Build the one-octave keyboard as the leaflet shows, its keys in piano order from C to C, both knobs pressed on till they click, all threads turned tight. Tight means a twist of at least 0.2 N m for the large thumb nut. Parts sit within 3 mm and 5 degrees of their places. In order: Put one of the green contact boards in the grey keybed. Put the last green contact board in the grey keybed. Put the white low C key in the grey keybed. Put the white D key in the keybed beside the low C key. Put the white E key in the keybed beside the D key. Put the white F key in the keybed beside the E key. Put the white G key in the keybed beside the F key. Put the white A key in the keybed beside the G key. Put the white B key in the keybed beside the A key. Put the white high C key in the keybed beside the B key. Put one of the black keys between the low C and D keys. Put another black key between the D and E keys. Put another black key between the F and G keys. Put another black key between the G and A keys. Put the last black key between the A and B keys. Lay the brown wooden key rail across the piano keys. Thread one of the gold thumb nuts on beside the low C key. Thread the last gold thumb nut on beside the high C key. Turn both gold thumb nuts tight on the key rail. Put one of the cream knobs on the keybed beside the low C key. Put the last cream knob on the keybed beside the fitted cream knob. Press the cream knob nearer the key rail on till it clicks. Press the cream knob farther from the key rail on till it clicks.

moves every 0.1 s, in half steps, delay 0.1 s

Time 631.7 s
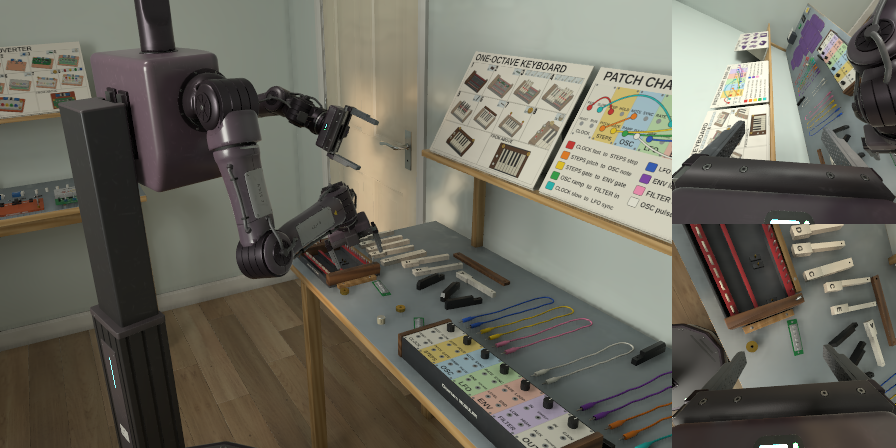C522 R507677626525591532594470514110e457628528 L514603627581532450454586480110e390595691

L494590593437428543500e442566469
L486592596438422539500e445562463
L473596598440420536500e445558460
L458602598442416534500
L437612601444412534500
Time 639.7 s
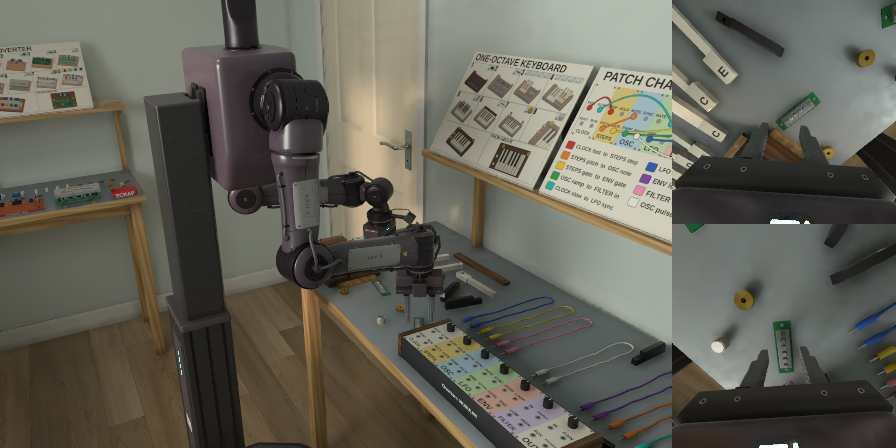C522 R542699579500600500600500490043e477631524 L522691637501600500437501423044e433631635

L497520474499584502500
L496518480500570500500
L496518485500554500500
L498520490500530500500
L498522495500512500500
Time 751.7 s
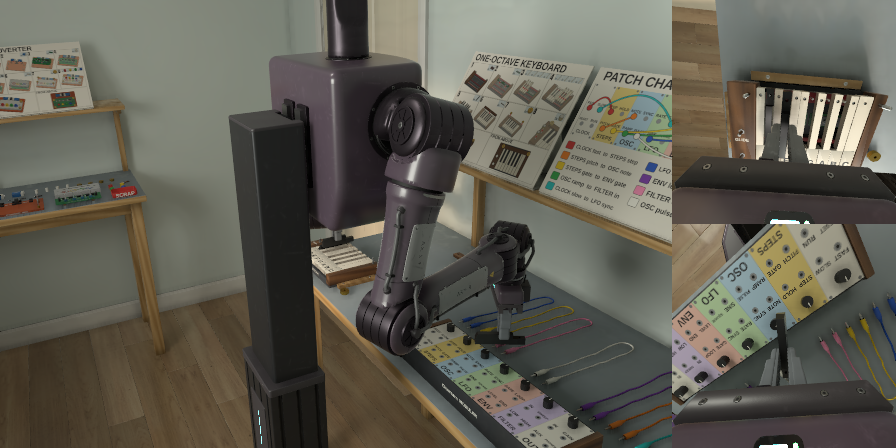C522 R579678526500600500508500600010e515629462 L491687682500600500543500410010e483629593

L498504499
L498502499
hold
hold
hold
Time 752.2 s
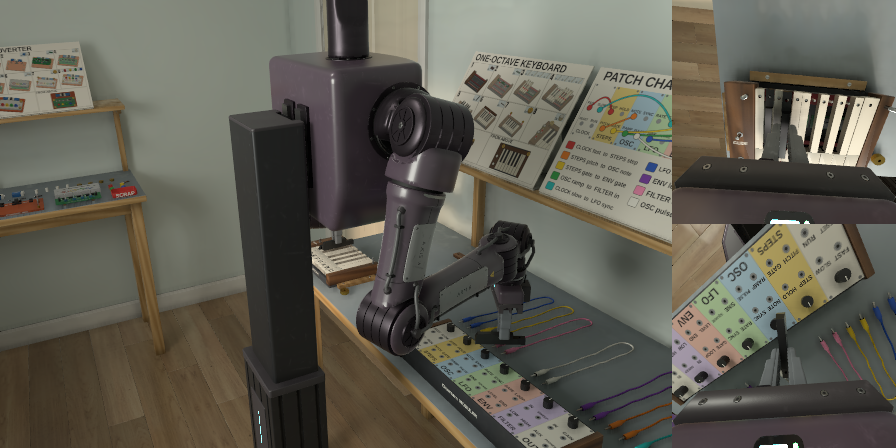C522 R579678526500600500508500600010e516629462 L491689682500600500543500410010e483628593

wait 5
L500498496
R500500496
L500496496
hold
hold
hold
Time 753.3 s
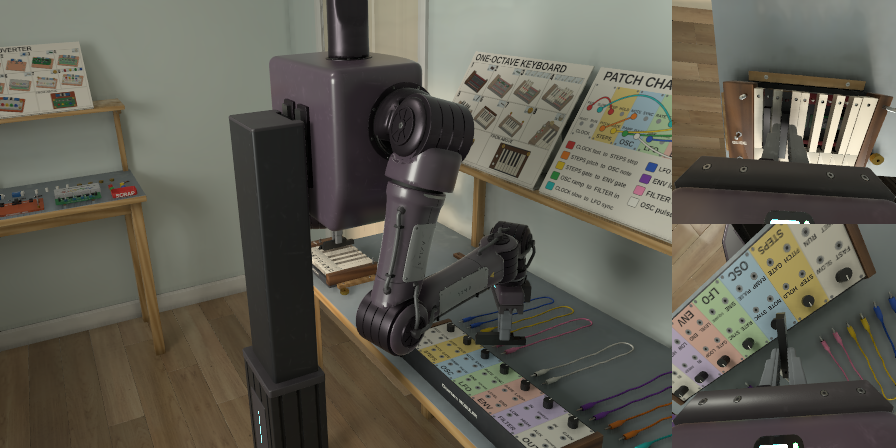C522 R579678526500600500509500600010e515629462 L492688682500600500543500410010e483629593

L499502497
L498504495
L498504495
L497504496
L499504497
L499506497
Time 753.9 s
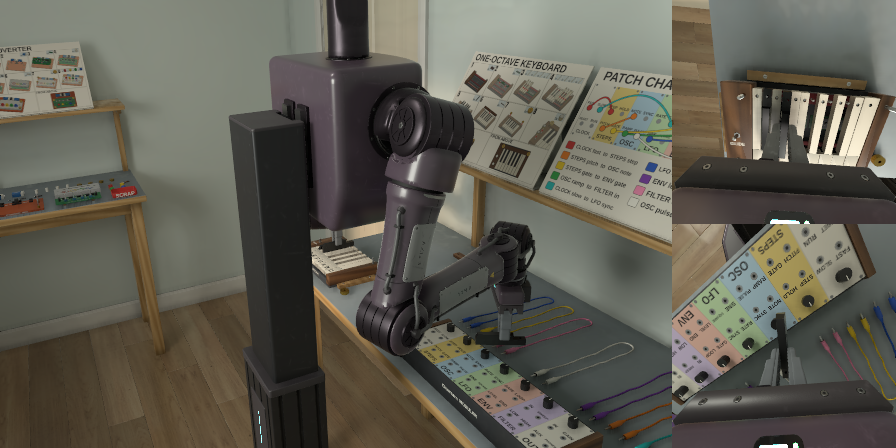C522 R579678526500600500508500600010e515629462 L491690681500600500543500410010e482629593

L499508497
L499508497
L499510497
L499510497
hold
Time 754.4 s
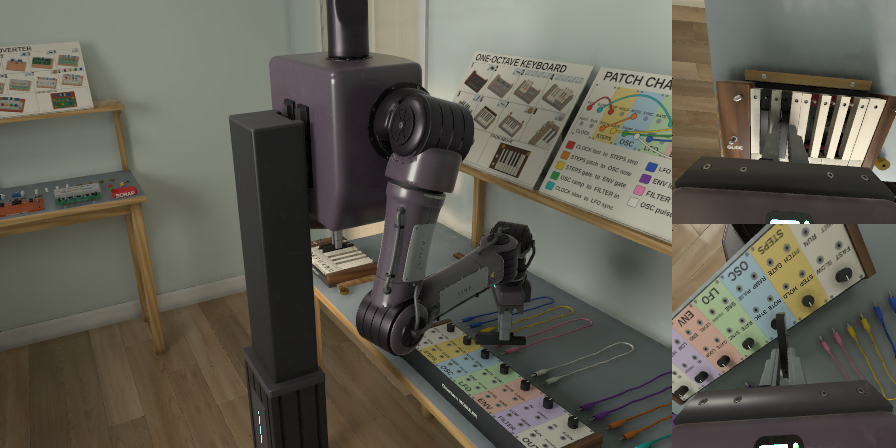C522 R579678526500600500508500600010e515629462 L491693681500600500543500410010e481629593

L499500497
hold
hold
L499498497500500500510
L499498497500500500506
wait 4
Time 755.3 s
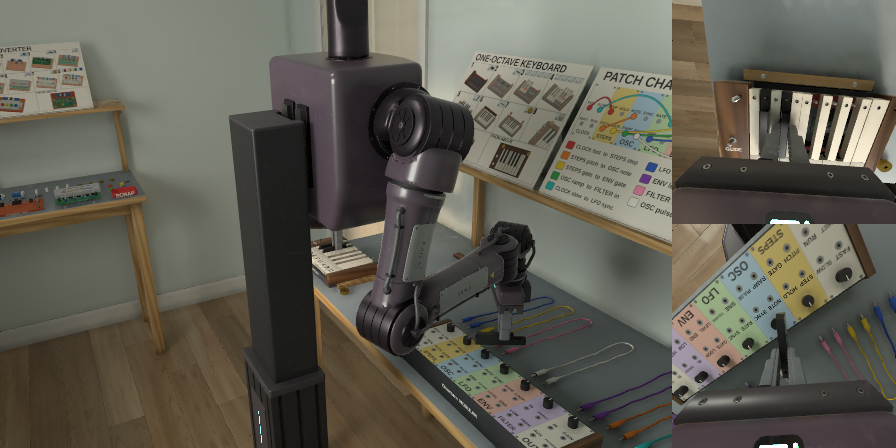C522 R579678526500600500508500600010e515629462 L491693681500600500543500410016e481629593

L499490497
L499478497
L509470491500498500514
L524468478502496501500
L548476461503492499500
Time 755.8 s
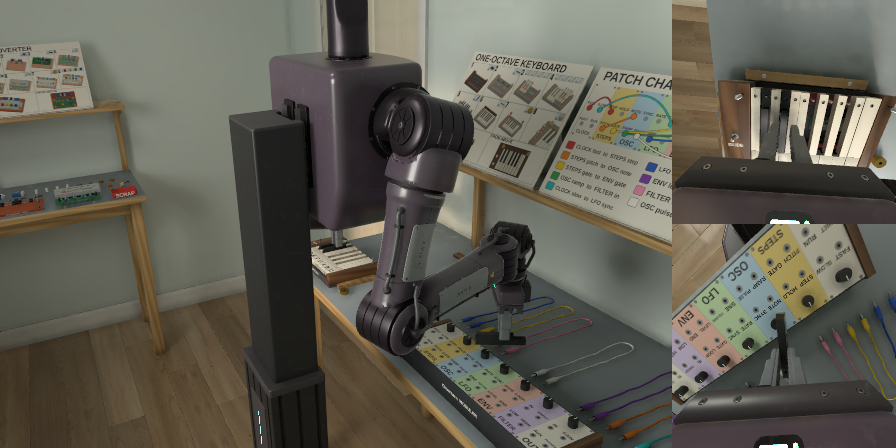C522 R579678526500600500508500600010e515629462 L493689680500600500544500410016e483629590

L570488442503486499500
L585494428503482499500
L593494420504480497500
L597498418501480498500
L597502418498482499500
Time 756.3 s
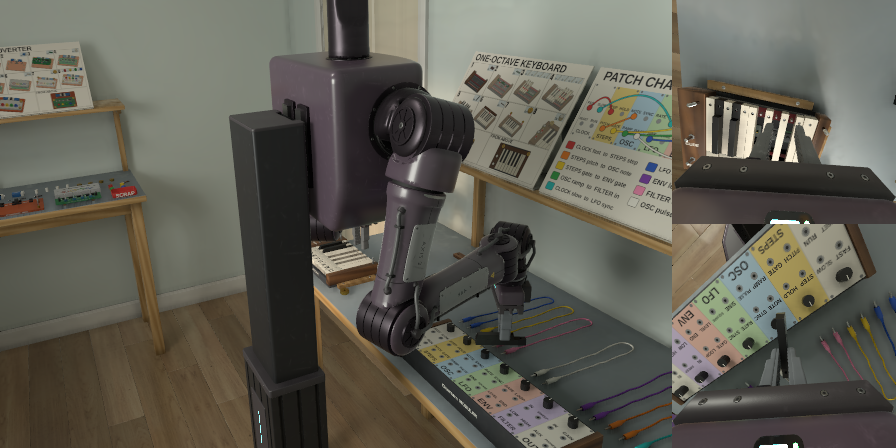C522 R579678526500600500509500600010e515629462 L515686663501600504557502418030e483631575

L597504418496482498500
L599508419496480498500
L597510418496480498500
L596510419497480501500
L596510419497480501500
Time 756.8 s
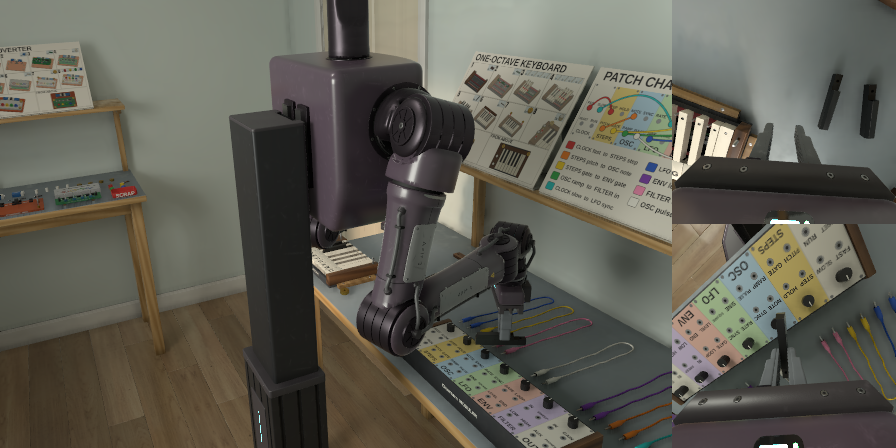C522 R579678526500600500508500600010e516629462 L540688643501600501570500429030e481631572

L594510419497482501500
L586510426498484499500
L570510441500486500500
L548514459500490500500
R498498499 L524520478499494497500
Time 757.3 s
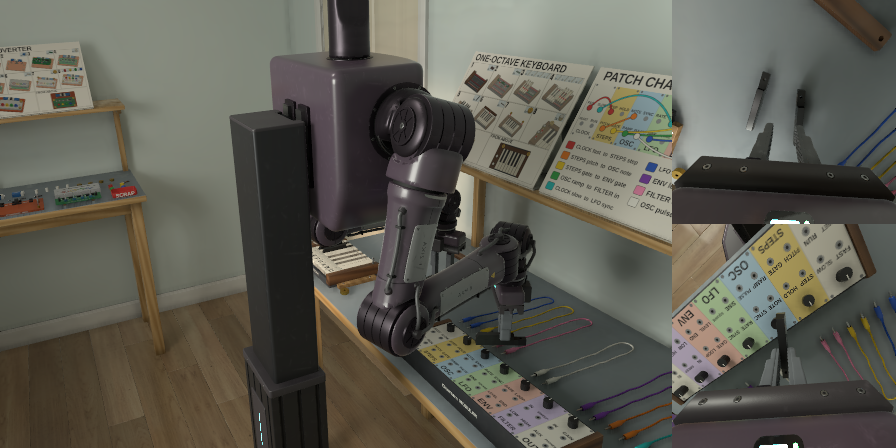C522 R579678526500600500508500600010e515629462 L565692621499600500582501443030e488631577

L506518492
hold
L500500500
hold
hold
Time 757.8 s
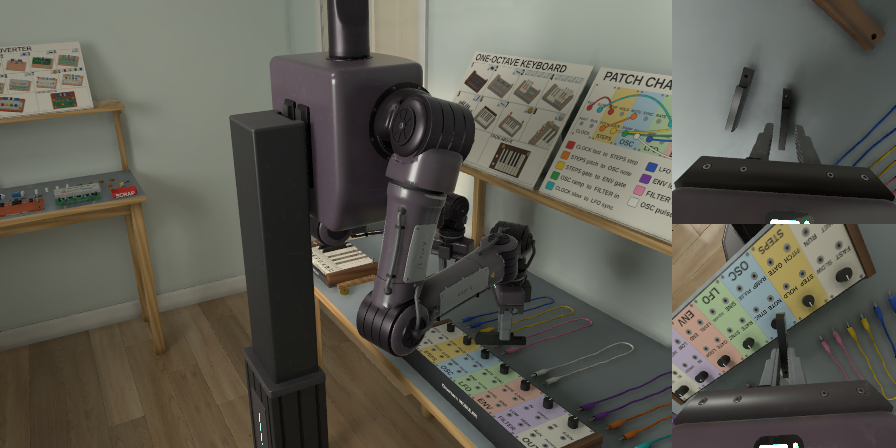C522 R579678526500600500508500600010e515629462 L567695620500600500583500444030e489631576

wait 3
L496498500
hold
L498500499
hold
hold
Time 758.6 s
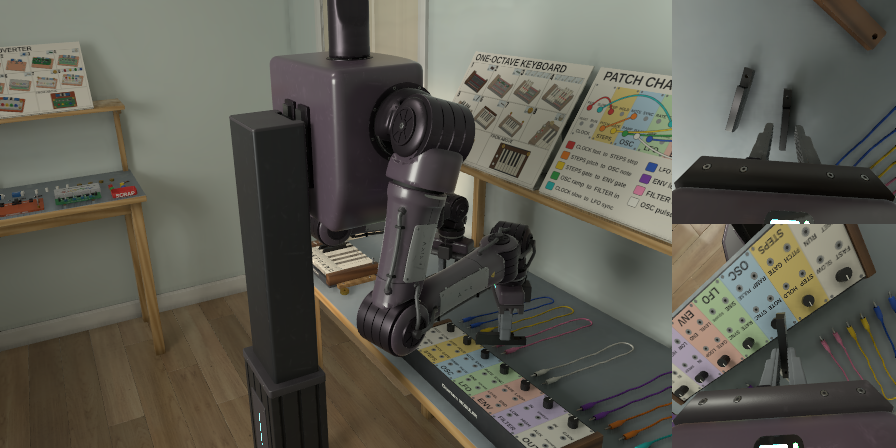C522 R579678526500600500508500600010e516629462 L567695620500600500583500444030e488631576

L500506500
L502514501
L500518500
L498518499502500501470
hold
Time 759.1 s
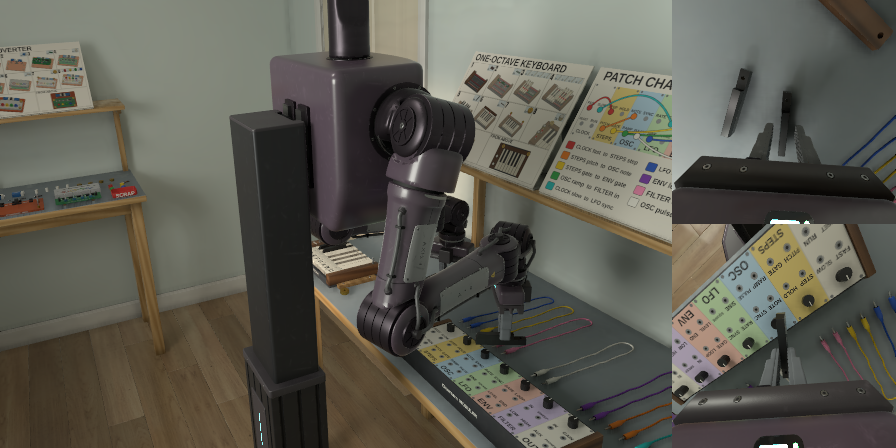C522 R579678526500600500508500600010e516629462 L567699620499600500583500444030e489631577

L498502499
hold
hold
hold
L499496497
L501486498
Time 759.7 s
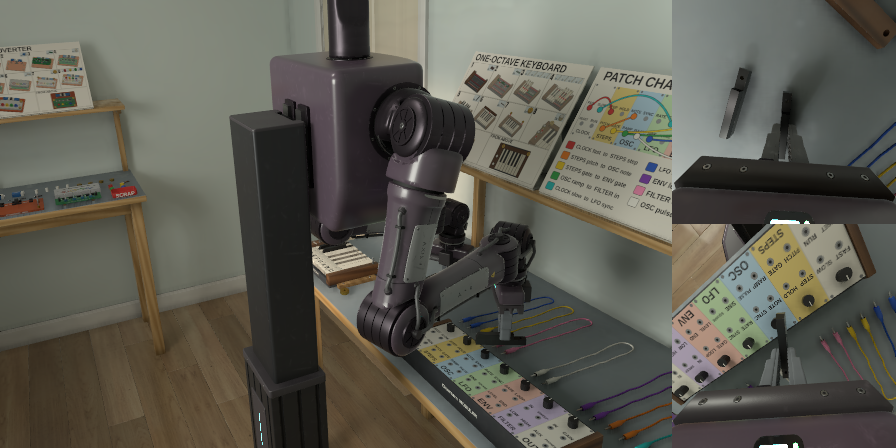C522 R579678526500600500508500600010e516629462 L567700620499600500583501444010e489631577

L498474499501502498500
L497462496501512498500
L494456493500524500500
L494458488502546496500
L492464485504568495500
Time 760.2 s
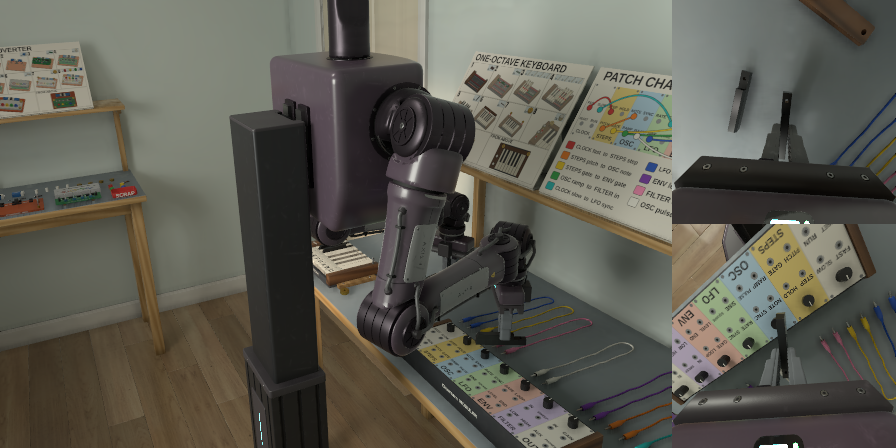C522 R579678526500600500508500600010e515629462 L567691619501600501574500433010e486631576

L491466482504580495500
L491464482506584496500
L493466483507576494500
L493472486508564493500
L495480491507544494500
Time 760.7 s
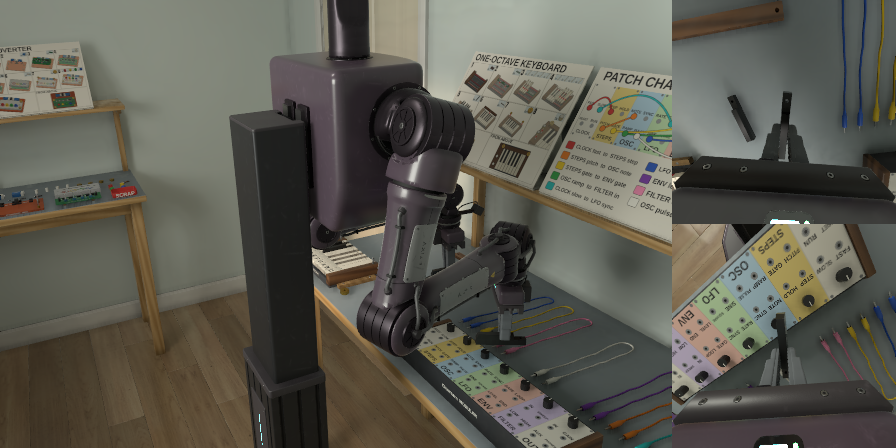C522 R579678526500600500508500600010e516629462 L565682615508600504510503401010e481631571

L496488494505526498500
L497494496503512499500
hold
hold
B500501500
